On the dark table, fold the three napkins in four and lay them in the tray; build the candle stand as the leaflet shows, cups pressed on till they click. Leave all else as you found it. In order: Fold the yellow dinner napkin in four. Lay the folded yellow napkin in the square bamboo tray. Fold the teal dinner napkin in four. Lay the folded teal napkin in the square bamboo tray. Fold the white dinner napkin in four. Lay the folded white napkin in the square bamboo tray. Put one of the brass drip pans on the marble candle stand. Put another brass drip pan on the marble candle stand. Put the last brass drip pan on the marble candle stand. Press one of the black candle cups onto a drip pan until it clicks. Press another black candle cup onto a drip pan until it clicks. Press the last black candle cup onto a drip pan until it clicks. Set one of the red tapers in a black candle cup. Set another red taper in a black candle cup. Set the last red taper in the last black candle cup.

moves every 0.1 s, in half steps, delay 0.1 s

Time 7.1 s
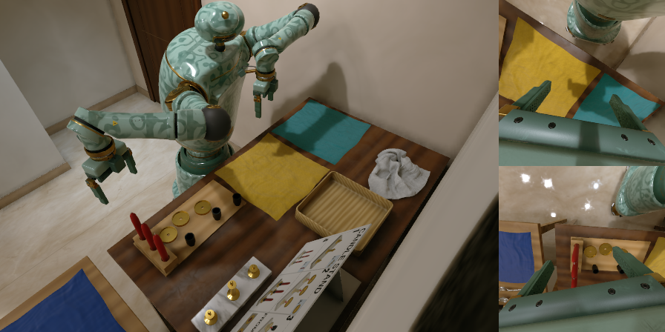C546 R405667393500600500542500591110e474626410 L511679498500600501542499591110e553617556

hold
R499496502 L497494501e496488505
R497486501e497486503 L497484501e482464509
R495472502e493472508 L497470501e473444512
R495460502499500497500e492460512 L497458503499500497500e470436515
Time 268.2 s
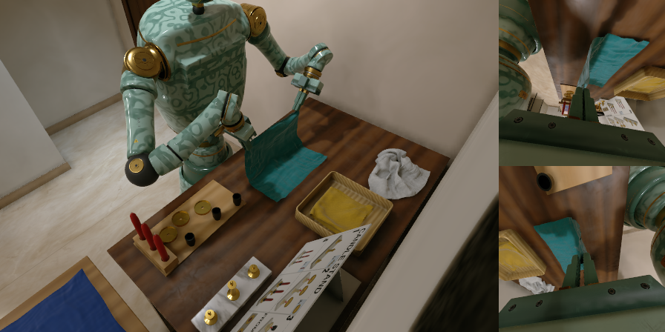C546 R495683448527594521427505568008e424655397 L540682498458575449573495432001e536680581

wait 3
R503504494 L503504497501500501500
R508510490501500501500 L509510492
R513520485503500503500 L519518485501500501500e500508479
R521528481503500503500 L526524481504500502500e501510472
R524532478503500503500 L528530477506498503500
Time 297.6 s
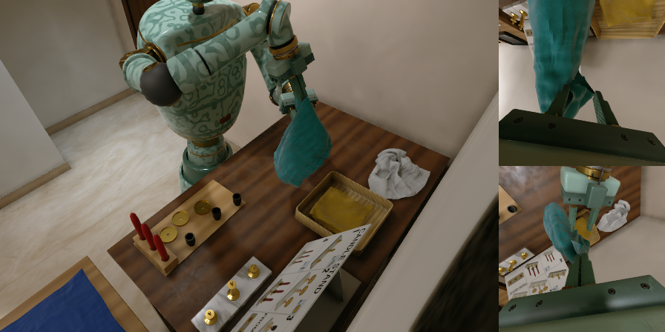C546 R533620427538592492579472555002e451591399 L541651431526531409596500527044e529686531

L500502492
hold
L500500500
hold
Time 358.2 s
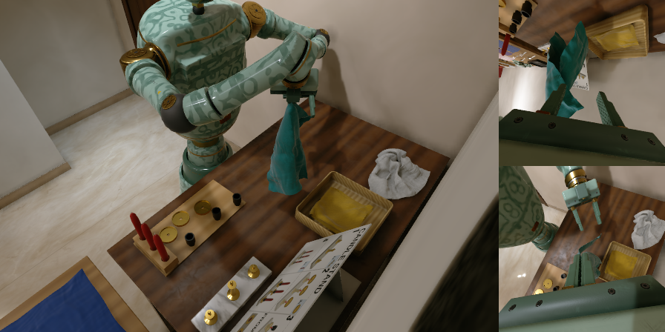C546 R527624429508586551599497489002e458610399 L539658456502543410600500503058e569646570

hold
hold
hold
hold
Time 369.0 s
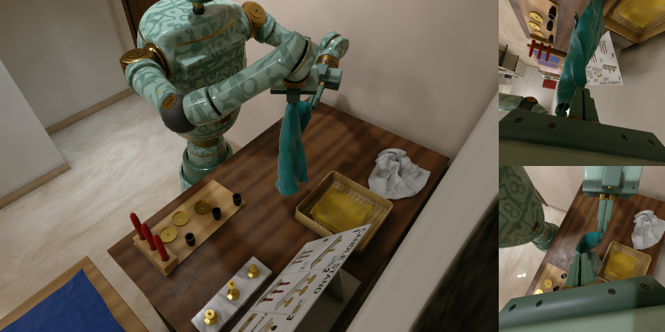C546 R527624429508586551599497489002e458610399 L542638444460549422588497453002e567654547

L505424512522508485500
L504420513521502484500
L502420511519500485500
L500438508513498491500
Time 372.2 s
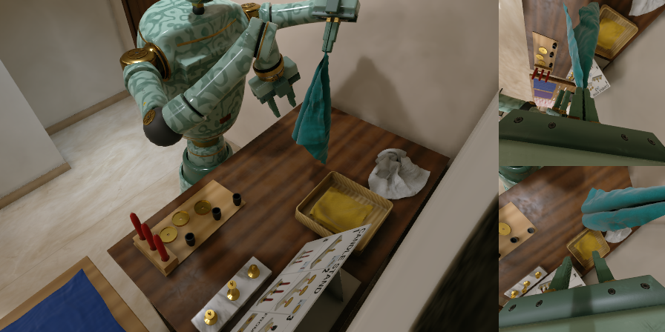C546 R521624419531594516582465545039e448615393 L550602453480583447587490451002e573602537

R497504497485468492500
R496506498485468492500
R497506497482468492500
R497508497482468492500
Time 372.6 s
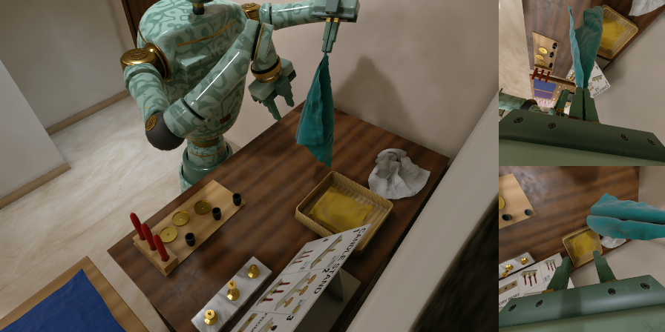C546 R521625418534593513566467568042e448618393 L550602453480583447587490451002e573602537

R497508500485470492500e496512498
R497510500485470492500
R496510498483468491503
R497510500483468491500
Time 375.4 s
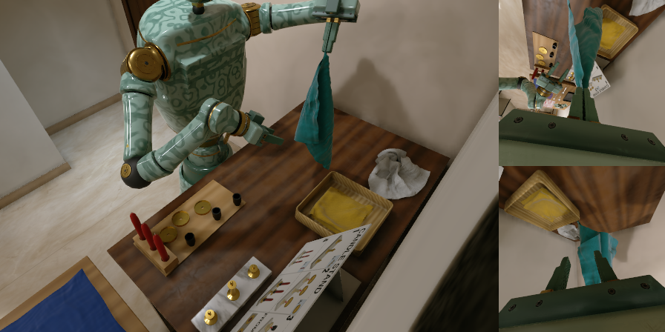C546 R518654427576558531455511589045e418662400 L550602453480583447587490451002e573603537

R496538531525512477500
R494534529522512480500
R496526522516508485500e473550560
R498516515510506491500
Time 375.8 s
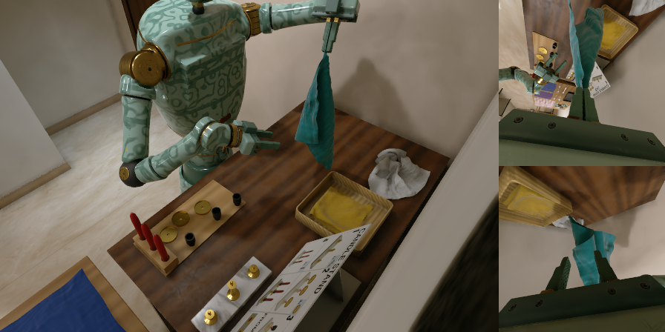C546 R517662433586539533464502593045e408676414 L550602453480583447587490451002e573603537

hold
hold
R499500501
hold
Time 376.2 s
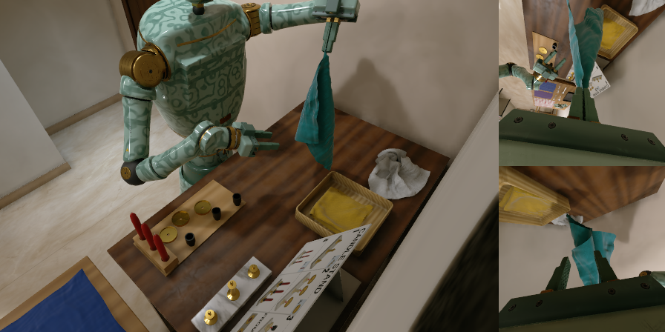C546 R517663434588536532465500594045e406681420 L550602453480583447587490451002e573603537

hold
hold
hold
hold
hold
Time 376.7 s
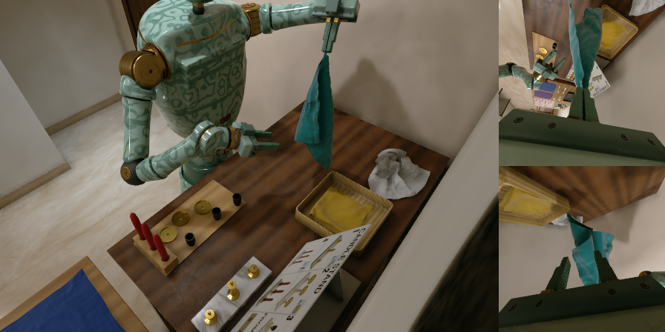C546 R517663434588536532465500594045e406681420 L550602453480583447587490451002e573603537

hold
hold
hold
hold
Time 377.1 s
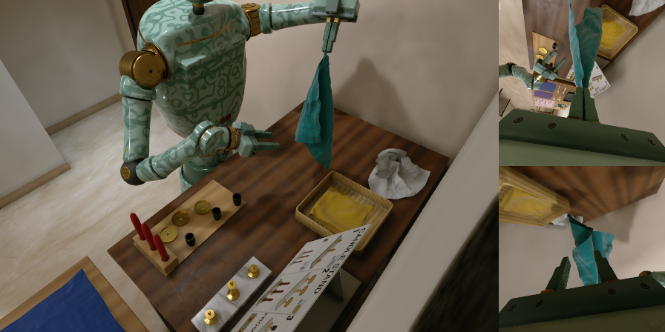C546 R517663434588536532465500594045e406681420 L550602453480583447587490451002e573603537

hold
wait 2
L500498500500496500500
L501498499500488500500
R500500503500504500500 L503498497500478500500
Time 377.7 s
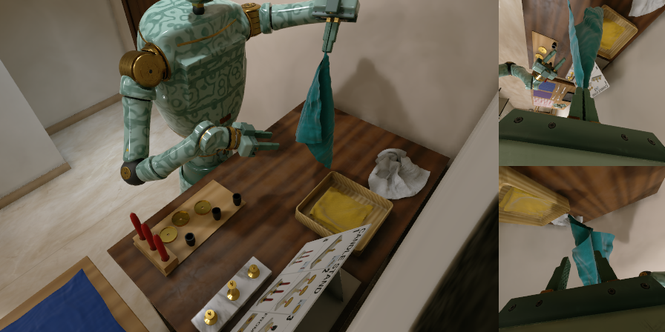C546 R517663434588536532465500594045e406681420 L550602453481583447588490454002e573603537

L506496497500470500500
R498502504500504497500 L507496496499464499500
R499502501500506497500 L507496496499462499500
R499500501500506500500 L507496496500462500500
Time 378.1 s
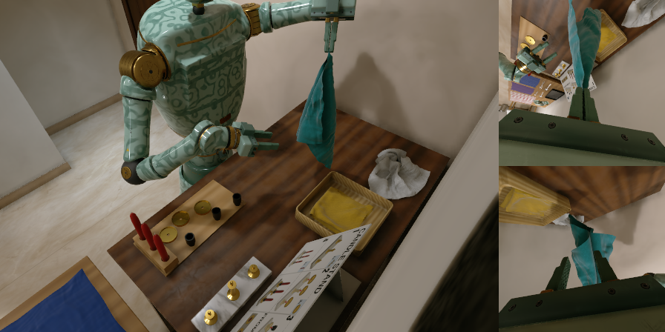C546 R517664435589535530468500595045e406682421 L551602452494582444596490475002e573600538

R500500503500506500500 L507498496500462500500
R500502503501506499500 L507498496500462500500
R500502503501506499500 L507496496500462500500
R500500503499504499500 L507496496500462500500
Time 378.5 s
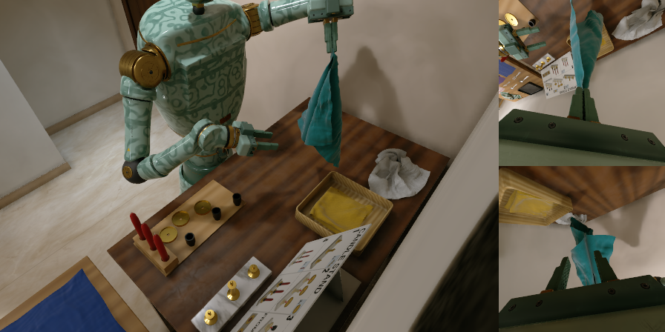C546 R517664435590535526473500596045e405683424 L553601451510583444599490504002e572594539

R500502503499504499500 L507496499500462500500
R500502503500506500500 L507496499500462500500
R498500504500506500500 L507496499500462500500
R497500503501506499500 L507496499500462500500
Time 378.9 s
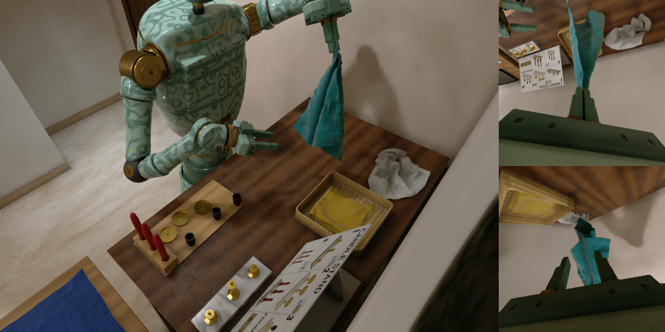C546 R517664436591534522476500597045e405685426 L555601450525583450594490532002e569587538

R499502501501506499500 L507496499500462500500
R500502503 L504496499501462499500e480470483
R500500503499504499500 L506496500501462499500
R499500501499506499500 L506498500500462500500
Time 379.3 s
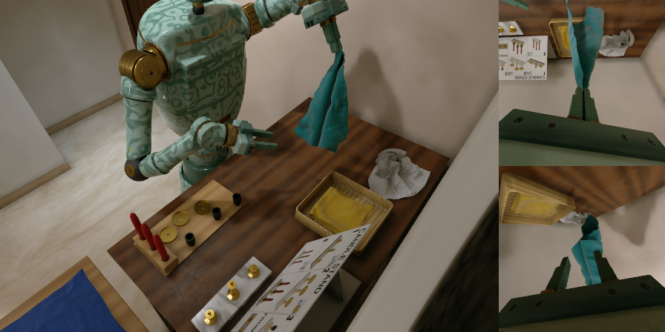C546 R517665436592533519480500598045e405686429 L557600450539583459581490557002e565580535

R499502501500506500500 L504496502500462500500
R498502504501506499500 L504496502500462500500
R498500504500506497500 L503496500500462500500
R500500503499506499500 L503496500500462500500
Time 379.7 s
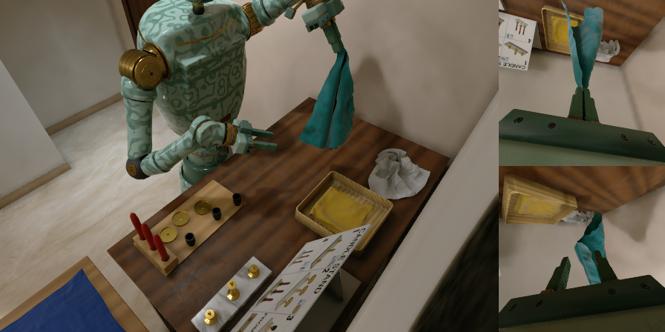C546 R517665436594532515484500599045e405688432 L558600450549583472562490578002e558573531

R500502503500504500500 L503496500500462500500
R500502503500504500500 L504498502500464500500
R499502501500504500500 L501498501499468499500
R499500501500504500500 L501498501499476499500
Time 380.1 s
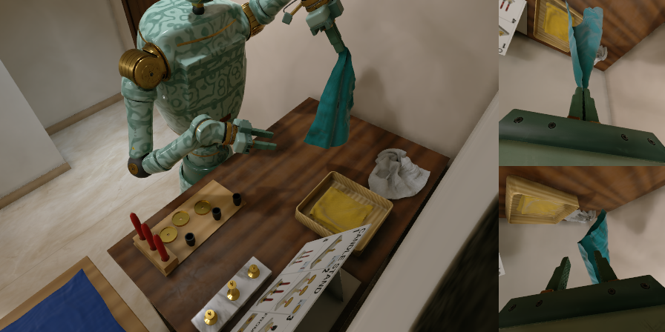C546 R517665437594532511488500599045e405689435 L559600450555583487537490592002e551566526

L501498501500484500500
R500500503
L499498501500498500500
L499498501
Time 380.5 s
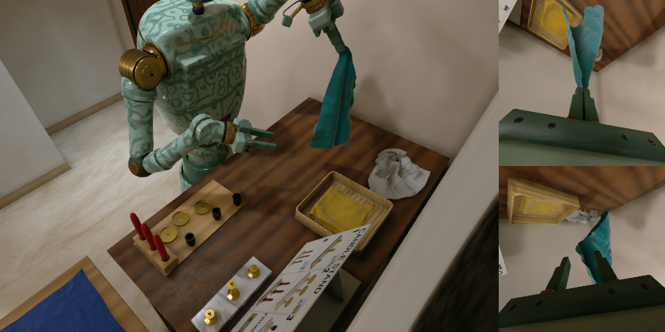C546 R517666437594532510489500599045e405689437 L559600450556583492528490595002e547564524

hold
hold
hold
hold
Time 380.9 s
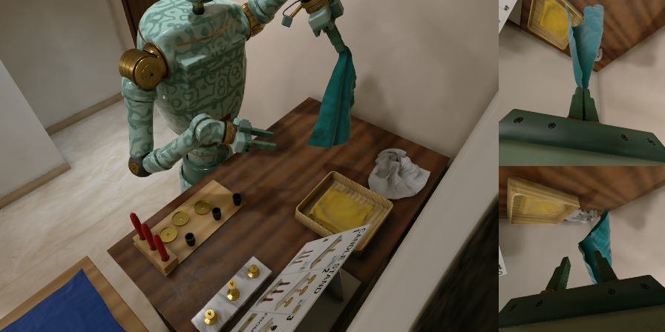C546 R517666437594532510489500599045e405689437 L559600450556583492528490595002e547564524

hold
hold
hold
hold
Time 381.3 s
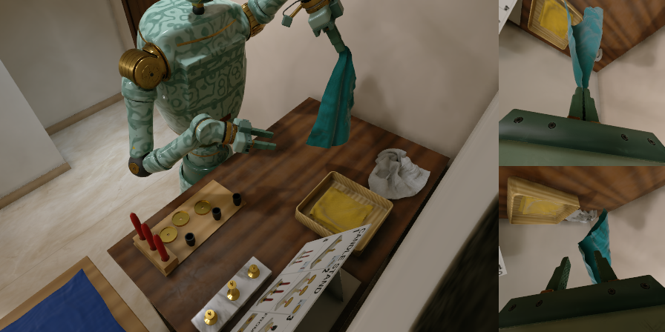C546 R517666437594532510489500599045e405689437 L559600450556583492528490595002e547564524

hold
hold
hold
hold
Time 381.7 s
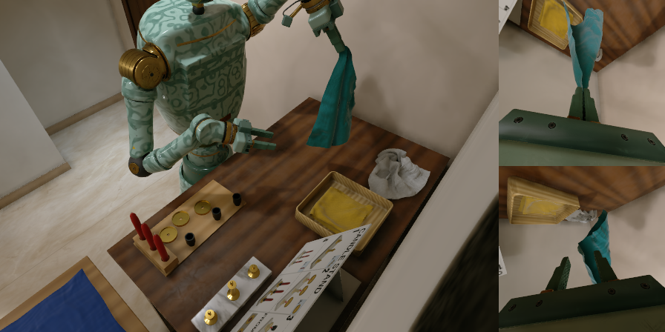C546 R517666437594532510489500599045e405689437 L559600450556583492528490595002e547564524

hold
hold
hold
hold
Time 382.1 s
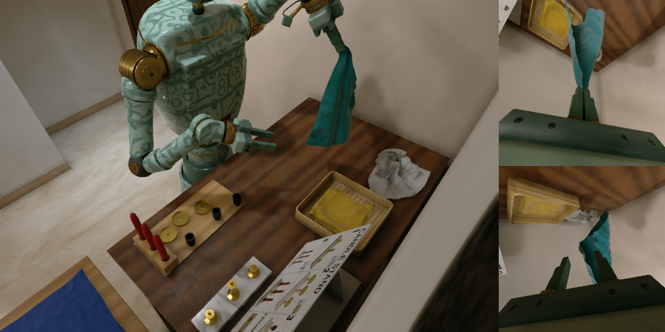C546 R517666437594532510489500599045e405689437 L559600450556583492528490595002e547564524

hold
hold
hold
hold
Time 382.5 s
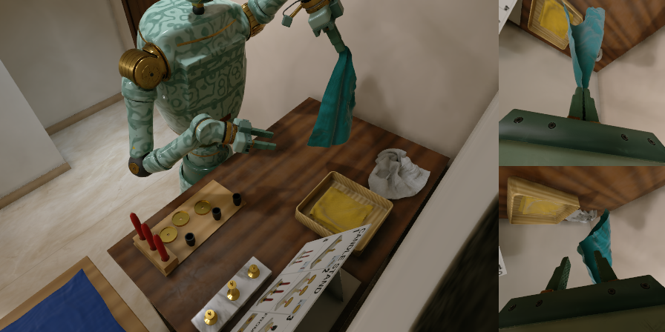C546 R517666437594532510489500599045e405689437 L559600450556583492528490595002e547564524

hold
hold
hold
hold
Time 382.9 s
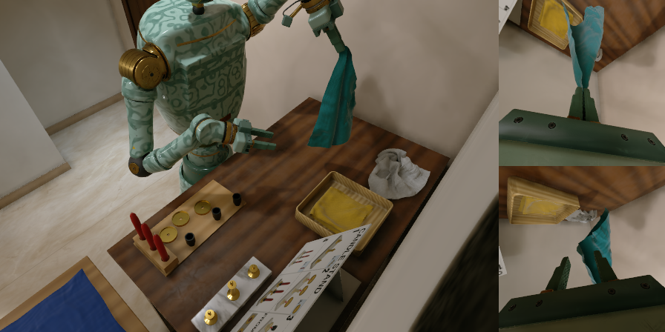C546 R517666437594532510489500599045e405689437 L559600450556583492528490595002e547564524

hold
hold
hold
hold
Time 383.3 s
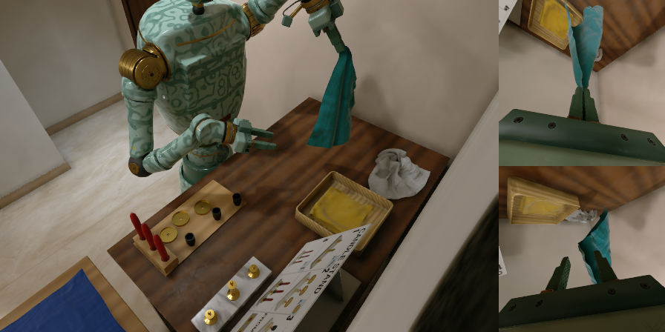C546 R517666437594532510489500599045e405689437 L559600450556583492528490595002e547564524

hold
hold
hold
hold
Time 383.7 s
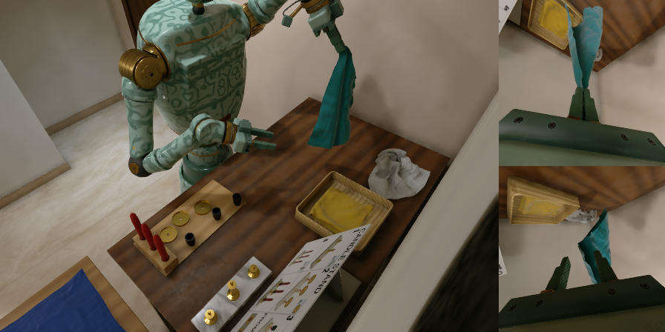C546 R517666437594532510489500599045e405689437 L559600450556583492528490595002e547564524

hold
hold
R500498500501500499497
R510498499501500499497
R520500498
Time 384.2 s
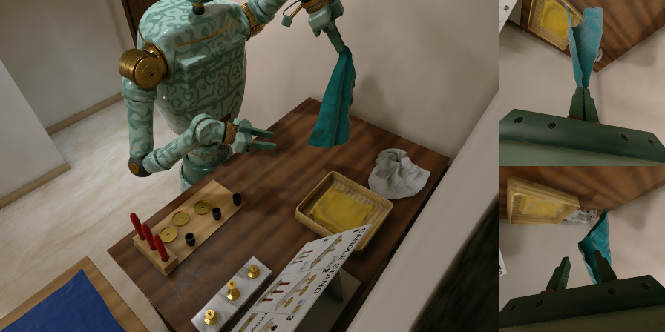C546 R517666437594531510489500599042e405689437 L559600450556583492528490595002e547564524

R538500498e544508503
R553498495500500500495e559506506
R560498497e564502501
R562498500500500500497
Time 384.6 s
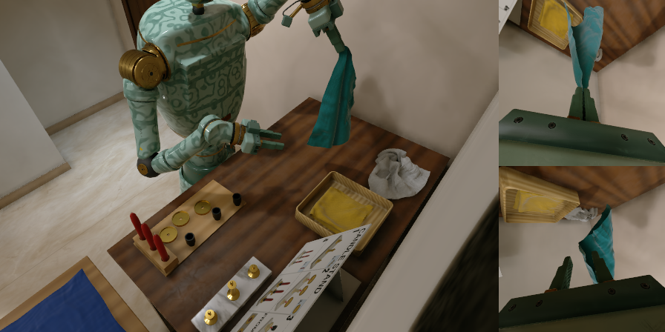C546 R525665436594531510489500599037e414691437 L559599450556583492528490595002e547564524

R562500500
R561500501500500500497
R559506503
R554512505
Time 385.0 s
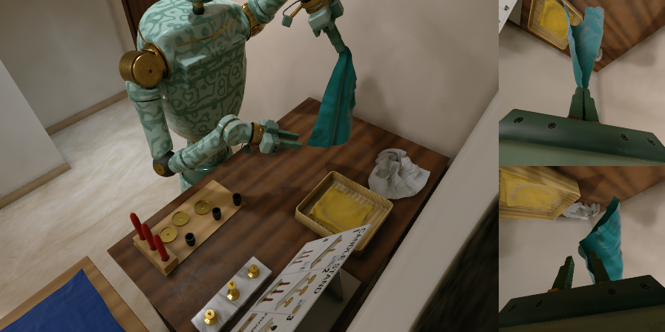C546 R538666436594531511489500599031e427690437 L559600450556583492528490595002e547564524

R539512505
R524508505
R510502502
R503500500
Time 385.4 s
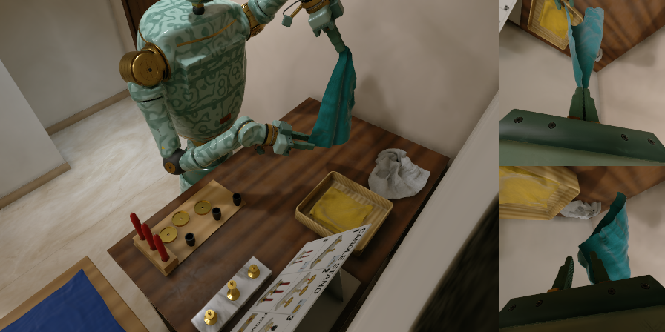C546 R548668437594531511489500599031e434689438 L559600450556583492528490595002e547564524

R500500500
hold
R499500501500502500483
hold
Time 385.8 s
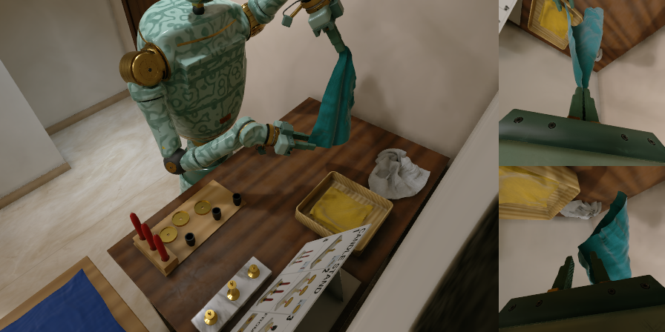C546 R548668437594531510489500599031e434689439 L559600450556583492528490595002e547564524

hold
hold
R500498500500500500486
hold
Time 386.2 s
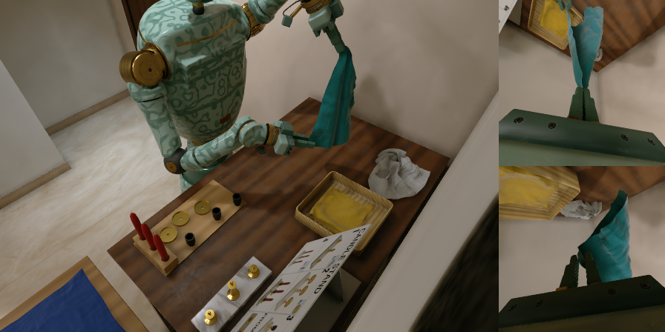C546 R548668437594531510490500599002e434689439 L559600450556583492528490595002e547564524

hold
hold
hold
hold
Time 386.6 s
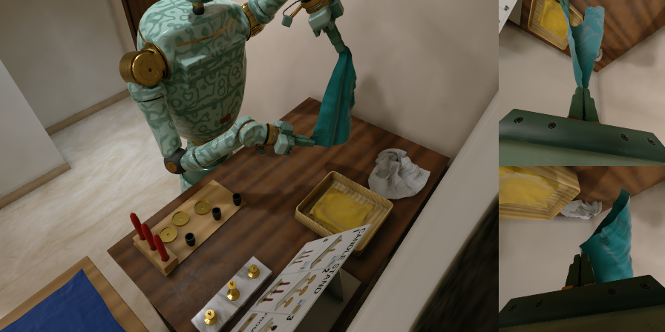C546 R548668437594531510490500599002e435689439 L559600450556583492528490595002e547564524

R499500501
hold
hold
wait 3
R496492498496496504500 L497504506500500503500
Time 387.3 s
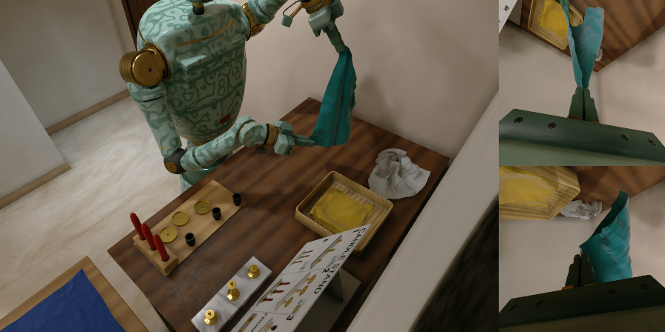C546 R548668437594531510490500599002e434689439 L559600450556583492528490595002e547564524

R492486497494494508500 L495510513500502508500
R486476497489490515500 L490518522498506515500
R480466496483486520500e528468447 L489524532496510520500
R476460497482484525500 L487530536498510521500
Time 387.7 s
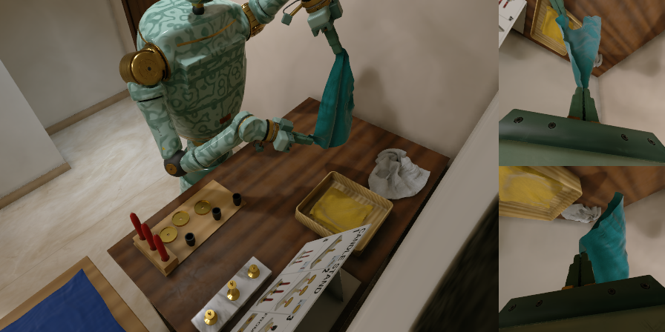C546 R546664436591540512484505599002e436687434 L558603453549587490532493595002e550565527

R470460497480484526500 L486532538496510522500e542528543
R468462497479482527500 L484532536497512524500e543534544
R465462497480482526500 L484532536497512524500
R463464498480482526500 L486534538501510518500
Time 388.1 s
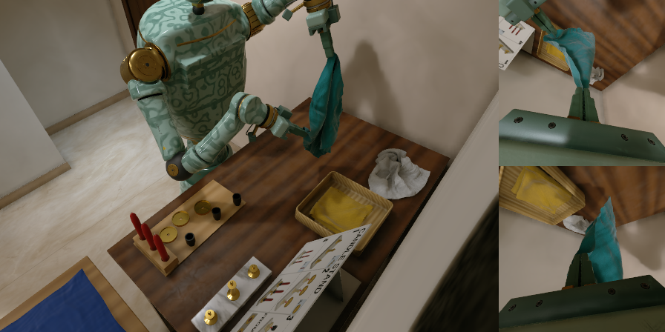C546 R539656435580558515471516594002e443676420 L555610461532593484541502591002e559570537

R460466498480482526500 L487532536504508513500
R458466498480482529500 L488534538507506510500
R456466499480484529500e517416447 L488534538508506509500
R456468499482484527500 L488534538507506507500
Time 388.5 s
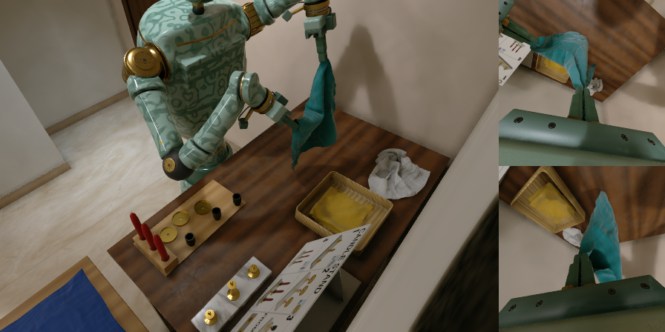C546 R531649434565575514456522587002e446660406 L552617469522596485546503589002e564576544

R453470502484484530500 L488534538507506507500
R449470503486484532500 L488536535507506507500
R445472505486484532500 L488536535507506507500
R440474506486486532500 L488536535508508506500
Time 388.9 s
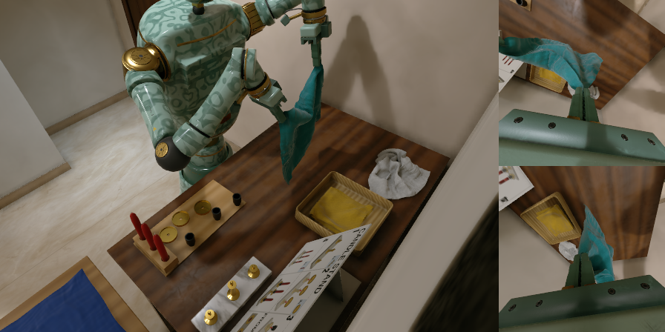C546 R520643435546588509442522579002e448641397 L550625477517598489550501587002e567580550

R437472508487486533500 L488536535508508506500
R436474510489486532500 L490536534507506507500
R440478509489486529500 L490534531507506507500
R453484508490490522500 L492526524505504506500
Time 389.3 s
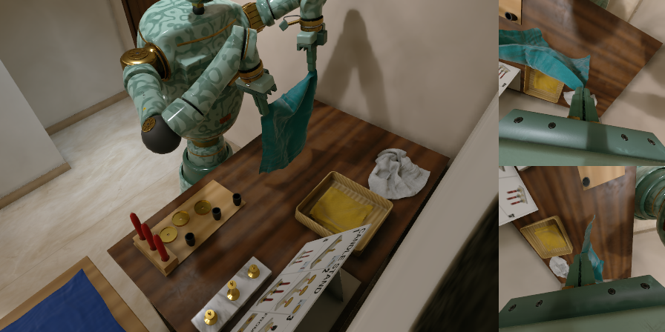C546 R507638436524597503431515571002e446620392 L548633485511599493554499584002e569584554

R467488506495494515500 L494516514503502503500
Re494476500 L497506506501502501500
R496498501
hold
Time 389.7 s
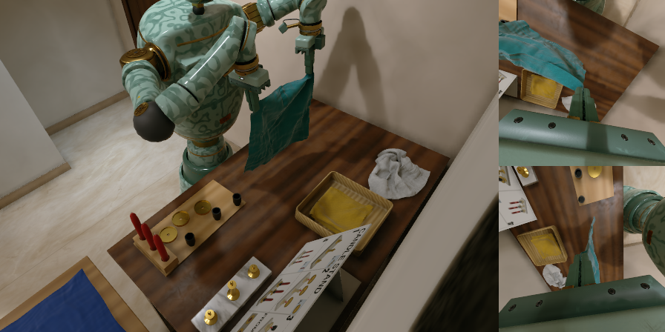C546 R501636436515599500427511568002e444610392 L547636487509599495556499583002e570586556

hold
L499500501
hold
hold
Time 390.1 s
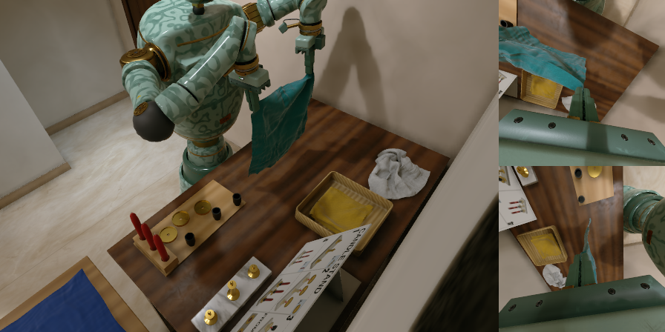C546 R501636436515599500427511568002e444610392 L547636487509599495556499583002e570586556

hold
hold
hold
hold
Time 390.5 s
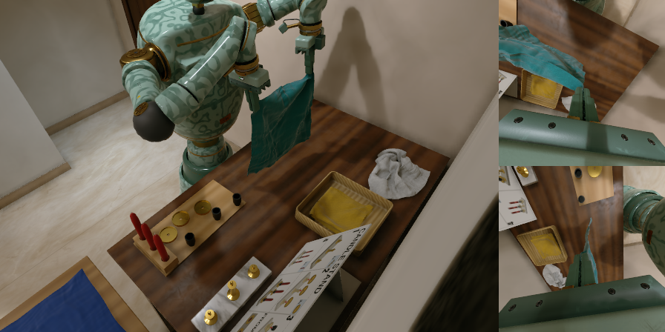C546 R501636436515599500427511568002e444610392 L547636487509599495556499583002e570586556

hold
hold
hold
hold
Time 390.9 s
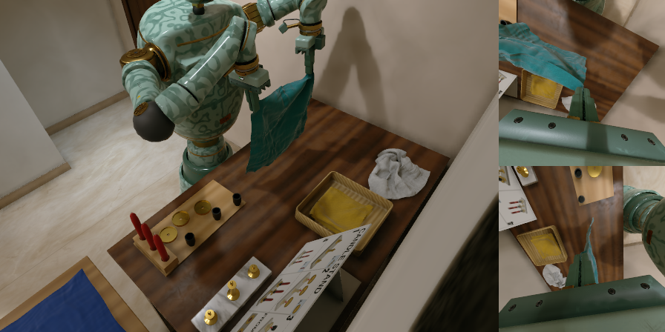C546 R502636436515599500427511568002e444610392 L547636487509599495556499583002e570586556

hold
hold
hold
hold
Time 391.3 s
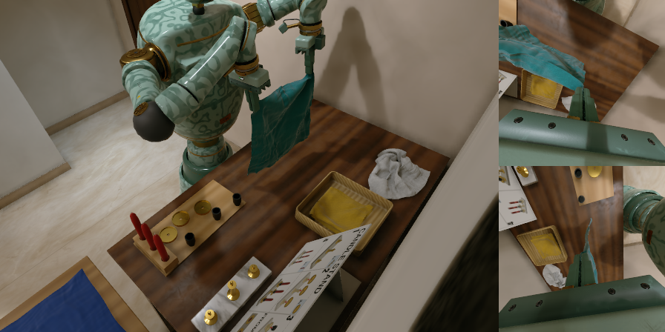C546 R502636436515599500427511568002e444610392 L547636487509599495556499583002e570586556

hold
hold
hold
hold
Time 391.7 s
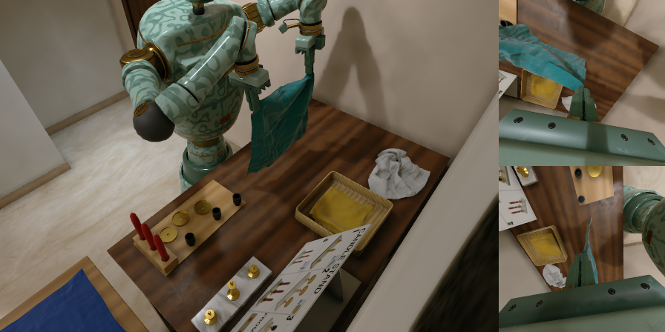C546 R502636436515599500427511568002e444610392 L547636487509599495556499583002e570586556

hold
hold
hold
hold
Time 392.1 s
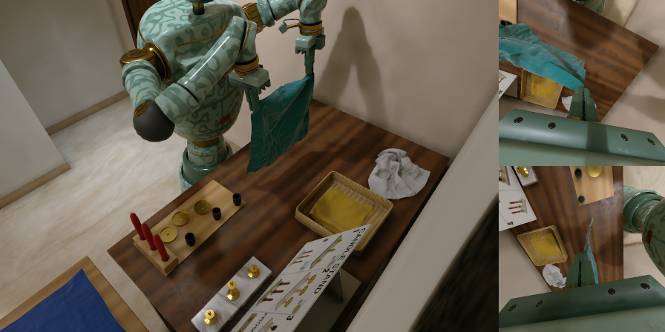C546 R502636436515599500427511568002e444610392 L547636487509599495556499583002e570586556

hold
hold
hold
hold
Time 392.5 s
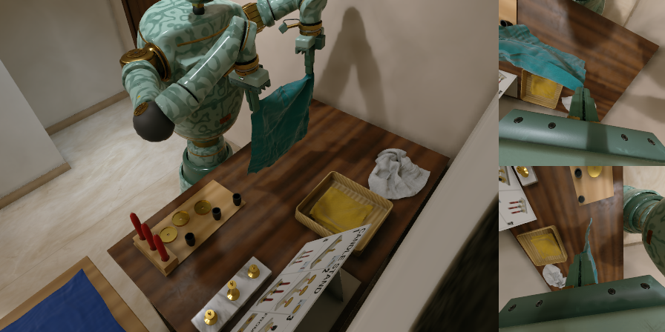C546 R502636436515599500427511568002e444610392 L547636487509599495556499583002e570586556

hold
hold
R491504505500500503500 L494502508500506500500
R483512511498500504500 L488506516501512501500
R480526513497500506500 L485518519504518502500
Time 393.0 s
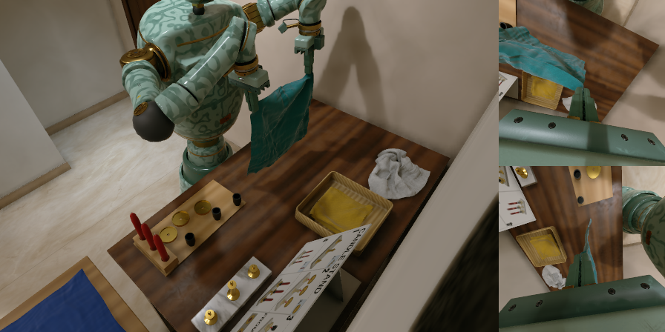C546 R500637437513599500427510568002e444610392 L546637488509599495558499581002e570587557

R480538510497500508500 L485530516504522502500
R491548502 L497542506503516500500e513534496
R505550493 L510550493e515542489
R521544481499500499500 L522546480e513536488
